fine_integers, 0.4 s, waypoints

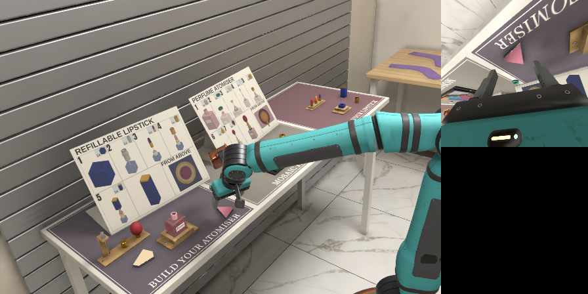R 606 67 933, 39 -27 -88, 57 82 0, 76. Camera 41 966 1701, 47 -75 -47, -87 -48 -10
60637,6734,93315,7873,25402,-1973,7600

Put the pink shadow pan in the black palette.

60870,6793,92195,7855,25373,-1966,7600
